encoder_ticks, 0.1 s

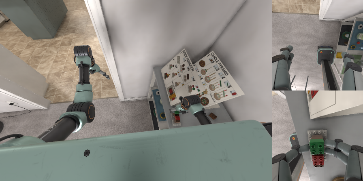R joints -20 27 105 26 -82 102, 320 -355 49, 3 1 -100, -8 -100 -2, 34, tips 0 -27 129, 12 24 130, -12 24 131. L joints 34 -1 79 -1 -113 90, 578 227 232, 0 0 -100, 0 -100 0, 126, tips 0 75 145, 12 -74 147, -12 -74 147. Torso joints 930. Base. Camera 118 -7 817, 49 -5 -87, -10 -99 0
1824,2354,3246,2343,1111,3204,34,0,-27,129,12,24,130,-12,24,131,2435,2032,2942,2034,766,3077,126,0,75,145,12,-74,147,-12,-74,147,930,0,0,2048

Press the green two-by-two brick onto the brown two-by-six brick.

1824,2354,3246,2343,1112,3203,41,0,-30,129,12,28,130,-12,28,131,2435,2032,2942,2034,767,3077,126,0,75,145,12,-74,147,-12,-74,147,930,0,0,2048
